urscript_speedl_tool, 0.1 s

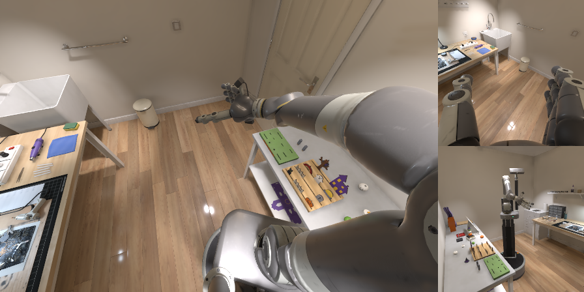R -13 397 476, -76 37 53, 56 -2 83, 152, tips 0 -92 176, 30 90 178, 0 90 178, -30 90 178. Base. Camera 961, 0 82 58, 100 0 0

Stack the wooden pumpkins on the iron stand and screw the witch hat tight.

speedl(in_tool([-0.004, -0.003, -0.002, 0.00, 0.00, 0.00]), a=5)
rq_move(0)
set_thumb([0.000, 0.000, 0.000])
set_index([0.000, 0.000, 0.000])
set_middle([0.000, 0.000, 0.000])
set_ring([0.000, 0.000, 0.000])
set_base([0.201, -0.005, -0.59])
